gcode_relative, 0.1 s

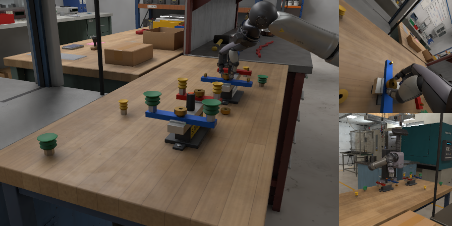R 366 -462 972, -1 1 -100, 77 -63 -2, 8, tips 11 26 103, 13 57 105, 6 36 59, -9 34 53. Base. Camera 288 456 1204, 25 -90 -37, -96 -27 2

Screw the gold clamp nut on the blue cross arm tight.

G91 G1 X0.2 Y0.6 Z0.0 A0.0 B0.1 C-11.0 S0.0
